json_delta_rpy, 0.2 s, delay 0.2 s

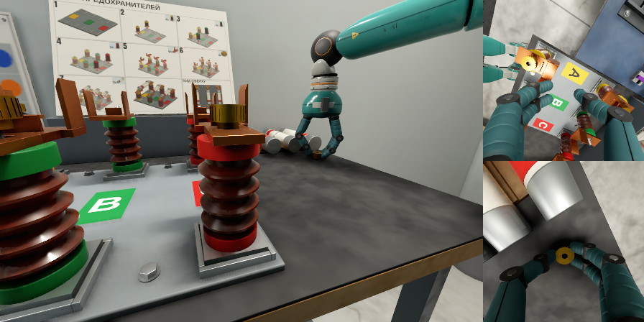R 514 -435 22, 0 -1 -100, -64 -77 1, 18, tips 0 -18 145, 12 17 146, -12 17 146. L 450 168 205, 0 0 -100, 96 28 0, 30, tips 0 24 145, 12 -23 147, -12 -23 147. Base. Camera 180 -43 143, 85 -44 -29, -46 -89 0

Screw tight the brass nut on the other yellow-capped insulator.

{"right": {"grip": 0.02}, "left": {"position": {"x": -26.7, "y": 4.9, "z": -9.7}, "rotation": {"roll": 0.0, "pitch": -0.4, "yaw": 22.5}}}
